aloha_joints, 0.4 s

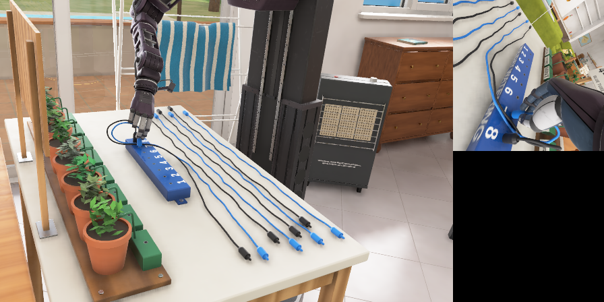R joints 26 45 -76 103 15 -34 13, 379 -95 69, 21 -12 -97, 50 87 0, 4, tips 13 31 104, 19 48 105, 5 49 105, -8 34 54, -18 33 49. Torso joints 841. Base. Camera 1025 857 536, -66 -63 -40, -72 69 9
[0.447, 0.789, -1.327, 1.796, 0.259, -0.589, 0.221, 0.05, 0.013, 0.031, 0.104, 0.019, 0.048, 0.105, 0.005, 0.049, 0.105, -0.008, 0.034, 0.054, -0.018, 0.033, 0.049, 0.841, 0.000, 0.000, 0.000]

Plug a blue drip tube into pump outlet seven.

[0.435, 0.776, -1.328, 1.761, 0.249, -0.565, 0.219, 0.00, 0.014, 0.043, 0.100, 0.018, 0.041, 0.103, 0.005, 0.043, 0.102, -0.008, 0.034, 0.052, -0.017, 0.033, 0.047, 0.840, 0.000, 0.000, 0.000]
